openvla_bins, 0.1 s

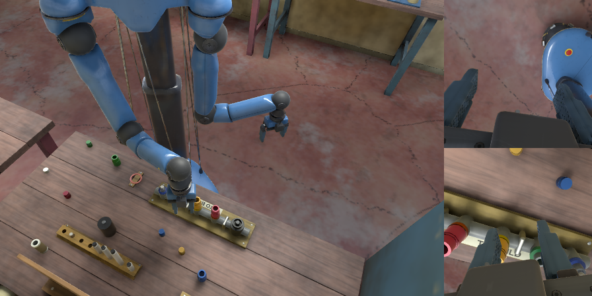R -137 219 1081, -2 69 72, -100 3 -6, 46. L 232 -56 1391, -3 62 79, -95 24 -22, 94. Base. Camera 1135, 3 -61 -79

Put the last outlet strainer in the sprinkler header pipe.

109 130 126 123 130 129 125 128 128 128 128 128 128 255 128 128 128
